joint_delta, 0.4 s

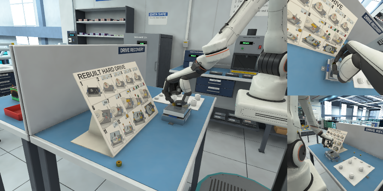R joints -55 13 127 -73 51 104, 442 321 90, 4 -1 -100, 96 -27 4, 2, tips 24 49 155, 26 81 157, 9 64 89, -14 61 79, -31 59 72. Torso joints 590. Base. Camera 218 1053 369, 45 -84 -31, -88 -48 4

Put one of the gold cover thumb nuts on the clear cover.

R608485538401273465498t501511495i502490494m500500500r499500500l501500501
